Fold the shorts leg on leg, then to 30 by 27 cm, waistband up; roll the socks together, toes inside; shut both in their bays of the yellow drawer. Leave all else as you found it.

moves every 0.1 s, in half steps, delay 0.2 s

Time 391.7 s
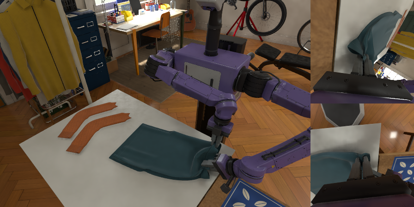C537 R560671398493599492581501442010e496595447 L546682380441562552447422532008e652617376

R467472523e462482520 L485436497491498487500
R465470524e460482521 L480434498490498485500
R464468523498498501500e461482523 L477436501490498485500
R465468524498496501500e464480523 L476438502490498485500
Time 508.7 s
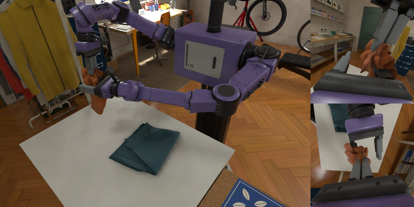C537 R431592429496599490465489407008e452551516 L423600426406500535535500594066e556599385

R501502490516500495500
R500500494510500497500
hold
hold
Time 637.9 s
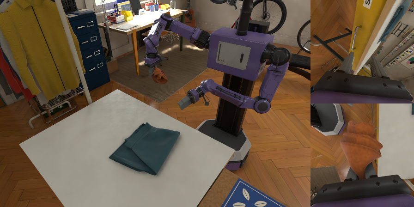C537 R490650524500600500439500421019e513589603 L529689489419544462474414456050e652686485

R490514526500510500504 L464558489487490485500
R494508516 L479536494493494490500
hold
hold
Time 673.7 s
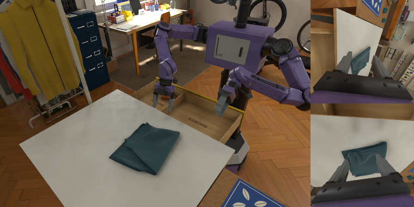C537 R500660449484594470588500453080e507588550 L566652425446557439462418457060e675643437

B547500500
B538500500
B527500500
B514500500
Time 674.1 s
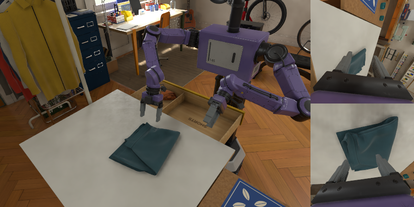C537 R484660431484594470588500453080e489588529 L550652407446557439462418457060e657643417

hold
hold
hold
hold
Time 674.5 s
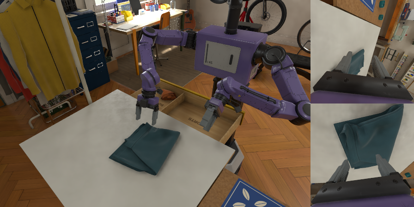C537 R482660428484594470588500453080e487588526 L548652405446557439462418457060e655643414

hold
hold
hold
hold
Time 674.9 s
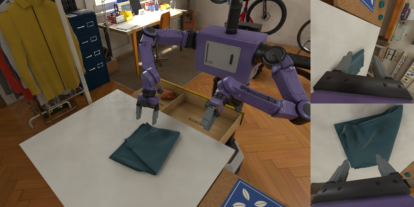C537 R482660428484594470588500453080e487588526 L548652405446557439462418457060e655643414

hold
hold
R498508490
R498518479
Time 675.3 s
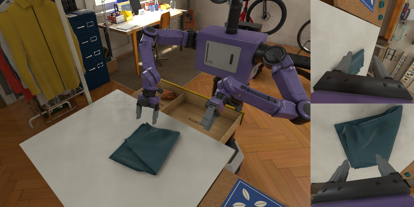C537 R482660429484594470588500453080e487588527 L548651405446557439462418457060e655643414

R496532463
R493544452
R491558448
R492564449
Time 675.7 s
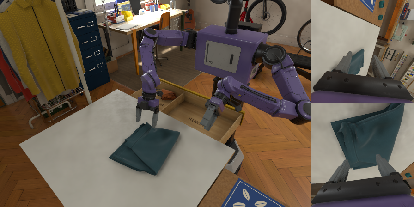C537 R481664424484594470588500453080e489590522 L548651405446557439462418457060e655643414

R494570456
R494568465e521556460
R496562475e517548470
R497550483
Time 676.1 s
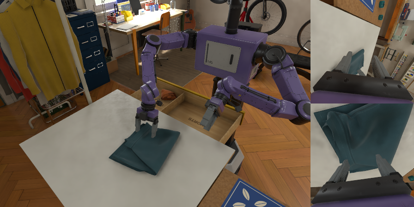C537 R480673417484594470588500453080e492596515 L548651405446557439462418457060e655643414

R498534490
hold
hold
hold
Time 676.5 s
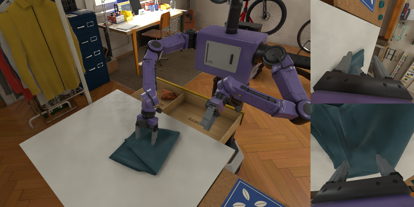C537 R480681415484594470588500453080e494603511 L548651405445557439462418457060e655642414

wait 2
R500504500
R500508500
R500514500
R500516500
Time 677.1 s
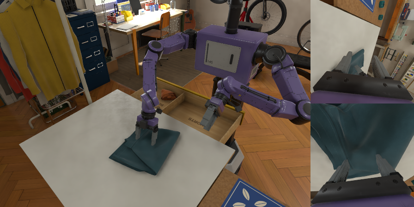C537 R480681415484594470588500453080e494603510 L548651405445557439462418457060e655642414

R500516500
R500516500
R500516500
R500516500
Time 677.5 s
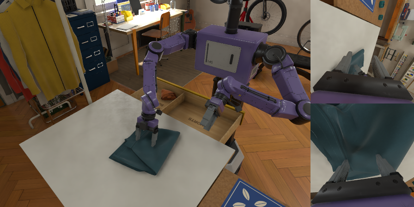C537 R480684414484594470588500453080e495604510 L548651405446557439462418457060e655642414

R500514500
R500514500
R501516501
R501518501
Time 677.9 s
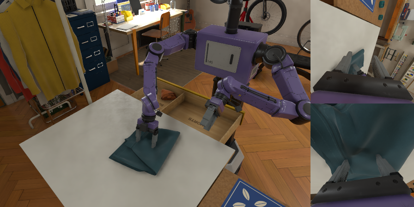C537 R480686414484594470588500453080e495605510 L548651405445557439462418457060e655642414

R501520501
R500500500
hold
hold
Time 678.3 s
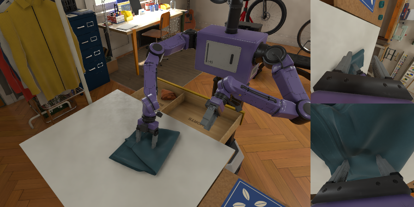C537 R480687414484594469588500453080e496606509 L548651405445557439462418457060e655642414

hold
hold
hold
R500504500
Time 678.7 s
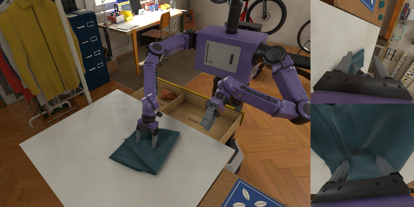C537 R480686414484594470588500453080e495605509 L548651405445557439462418457060e655642414

R500508500
hold
R501510501
R500510500
R500512500
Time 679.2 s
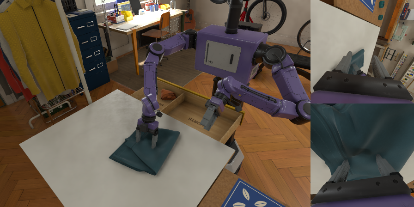C537 R480687414484594470588500453080e495605509 L548651405445557439462418457060e655642414

hold
R501512501
hold
R501512501501496499500
R504514501501492499500
R506514503501486499500
R510512504500482500500
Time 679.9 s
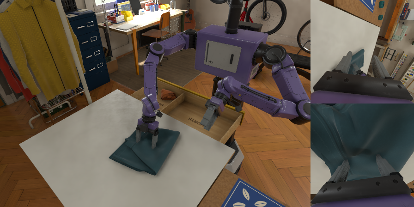C537 R480687414484594470588500453080e496605509 L548651405445557439462418457060e655642414

R512512505501478499500
R513512504501476499500
R513514504501476499500
R516514504501476499500
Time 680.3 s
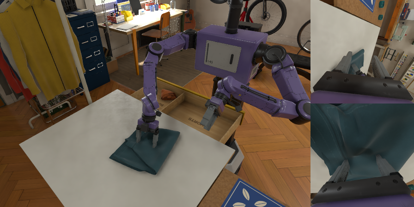C537 R481687415486594468592500461080e495605510 L548651405445557439462418457060e655642414

R516512504501476499500
R514514505501476499500
R513514504501476499500
R513512504501478499500
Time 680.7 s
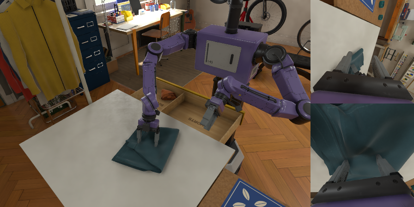C537 R482687415490594467597501474080e493606512 L548651405445557439462418457060e655642414

R511512502501482499500
R509512503501486499500
hold
hold
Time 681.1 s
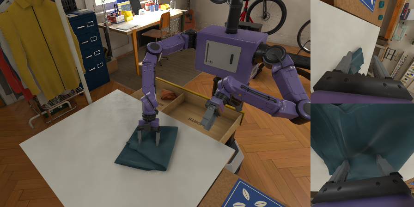C537 R484687416493594466598501482080e493606513 L548651405445557439462418457060e655642414

hold
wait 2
R504512501501496499500
R507512501501492499500
R510512501501488499500
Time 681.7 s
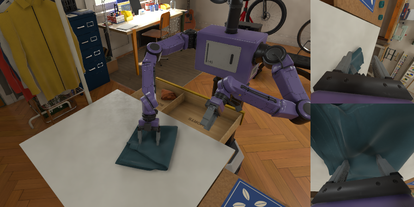C537 R484687416494594466599501485080e492607513 L548651405445557439462418457060e655642414

R514512502501482499500
R516512504501476499500
R520512505501472499500
R521512506501470499500
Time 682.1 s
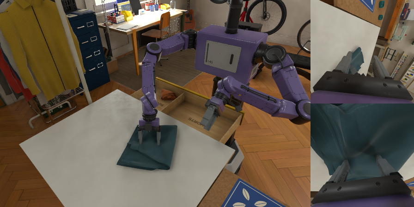C537 R485687416497594466600501492080e492607513 L548651405445557439462418457060e655642414

R521512506500470497500
R524512506500468497500
R524512506501468499500
R523512508501468499500
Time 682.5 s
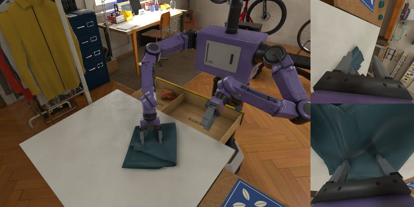C537 R487687417501594466600500505080e491608514 L548651405445557439462418457060e655642414

R523512508501470499500
R522512509501470499500
R524512509501468499500
R523510510501468499500
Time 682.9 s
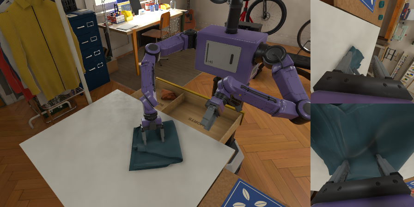C537 R491687418507594466598500521080e491609515 L548651405445557439462418457060e655642414

R525512512501468499500
R523512510501468499500
R523510510501468499500
R523510510501468499500
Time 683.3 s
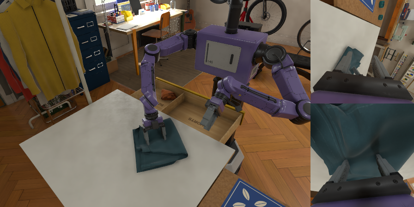C537 R493687419512594468593501536080e490609516 L548651405445557439462418457060e655642414

R523512513501468499500
R523510513501468499500
R525510515501468499500
R525510517501468499500
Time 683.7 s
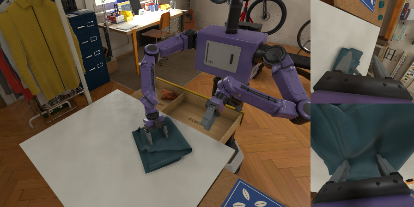C537 R497687420517594470586501551080e490610517 L548651405445557439462418457060e655642414

R526510519501470499500
R528510523501472499500
R532510527501474499500
R535510533501478499500
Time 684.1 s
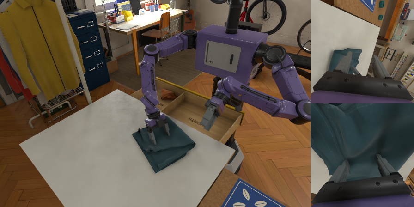C537 R500687423522594473576501565080e489611518 L548651405445557439462418457060e655642414

R540510537501480499500
R540510540501484499500
R538510541
R536510541
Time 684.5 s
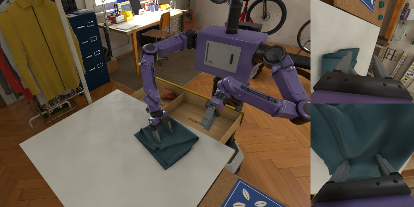C537 R505687427525594475569501572080e488610520 L548651405445557439462418457060e655642414

R536510541
R534508540
R534508540
R530510536
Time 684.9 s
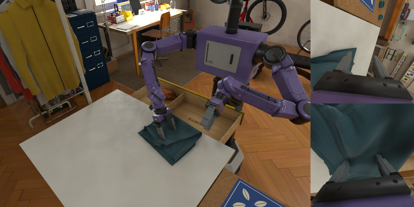C537 R511687433525594476567501574080e485608525 L548651405445557439462418457060e655642414

R527510530
R519510523
hold
R507508510
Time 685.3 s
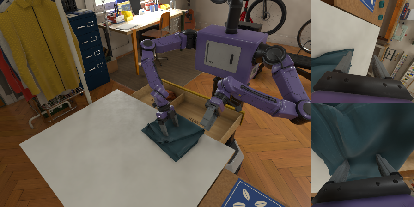C537 R514687437525594476567501574080e484607527 L548651405445557439462418457060e655642414

hold
hold
hold
hold
hold
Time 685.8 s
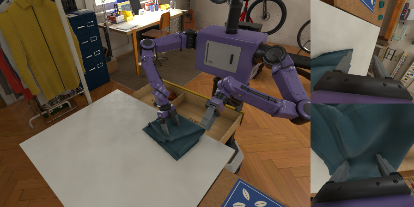C537 R515687439526594476567501574080e484606528 L548651405445557439462418457060e655642414

R503510503503498500500
R504510504503496500500
R506508505503494500500
R507508507503492500500
R507508507504490498500
R507508507503490497500
R507510507503490497500
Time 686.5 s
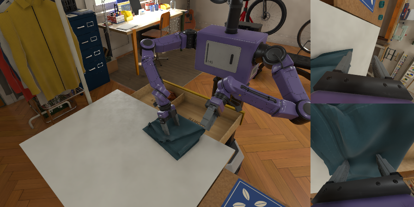C537 R515687439526594477565500576080e484606528 L548651405445557439462418457060e655642414

R507508507501492499500
hold
R506508503503496500500
hold
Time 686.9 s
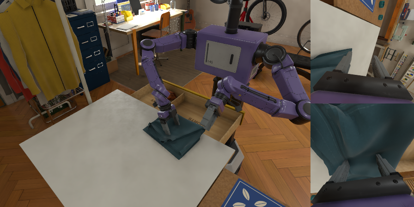C537 R516687440527594479561500579080e484606528 L548651405445557439462418457060e655642414

hold
hold
hold
R501494501
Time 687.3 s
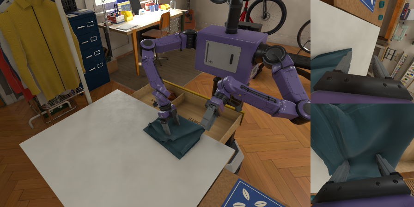C537 R516687440527594480561500579080e484606527 L548651405445557439462418457060e655642414

R503484503
R503468503
R503452503500498500500
R497440503502500504500
R492432506505502507500
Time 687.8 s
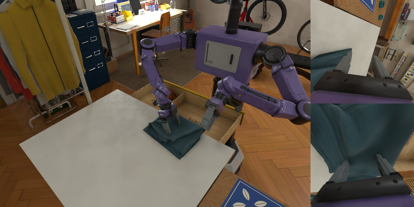C537 R517683440527594481560499580080e484604528 L548651405446557439462418457060e655642414

R485430513507504510500e499458510
R477430519509504511500
R473434527509504511500
R469440528509504511500
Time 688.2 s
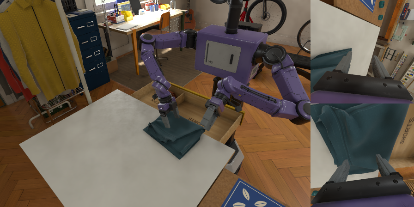C537 R515672441523596483562499579080e483597530 L548651405445557439462418457060e655642414

R473450527509504508500
R477462522507502507500
R485476513
hold
